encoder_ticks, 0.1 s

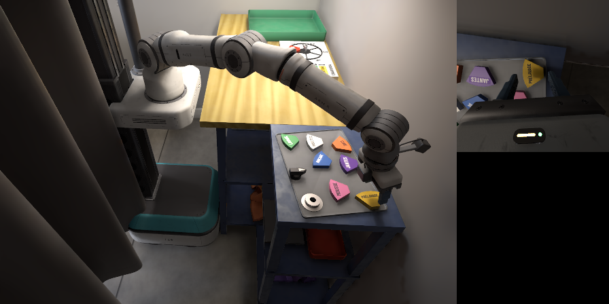R joints 38 68 35 15 67 -55, 722 -446 924, 30 7 -95, 22 -97 0, 60. Torso joints 493. Base. Camera 365 -911 1517, -5 70 -72, 100 7 0
2478,2817,2448,2220,2806,1417,60,493,0,0,2048

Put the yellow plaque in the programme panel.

2478,2818,2455,2221,2796,1417,60,493,0,0,2048
